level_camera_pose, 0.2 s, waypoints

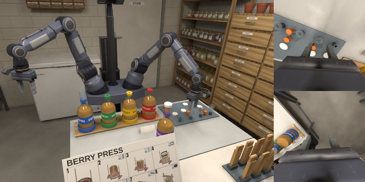R -595 415 836, 0 100 0, -99 0 16, 60. L 397 602 995, 0 100 0, -81 0 -58, 51. Base. Camera 1447, 1 43 90, 100 -2 0
R351604459500600500401500516060 L599650499500600500419500442051 B500500500

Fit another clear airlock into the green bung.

L599655499
